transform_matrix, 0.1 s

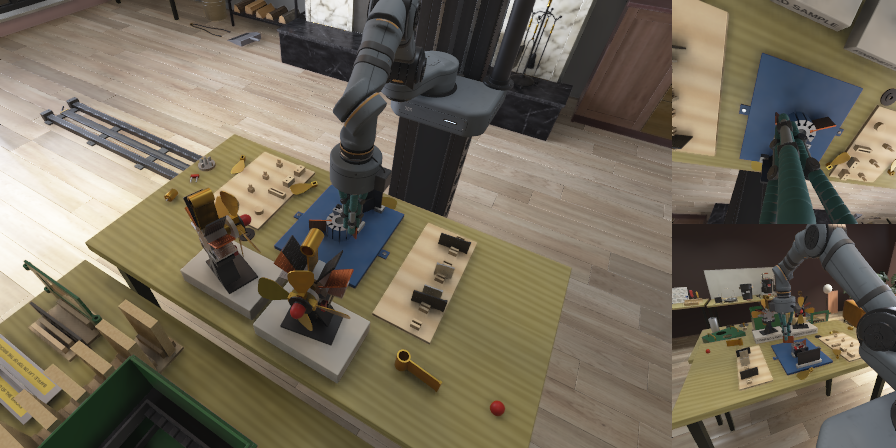R 631 54 90, 0 -1 -100, 87 -49 0, 7. Base. Camera 1177 339 745, -59 -35 -73, -52 85 1
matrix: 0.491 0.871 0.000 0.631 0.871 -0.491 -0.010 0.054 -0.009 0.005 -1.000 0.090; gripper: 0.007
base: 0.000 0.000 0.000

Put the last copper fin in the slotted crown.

matrix: 0.495 0.869 -0.005 0.631 0.869 -0.495 -0.008 0.054 -0.009 0.000 -1.000 0.088; gripper: 0.000
base: 0.000 0.000 0.001
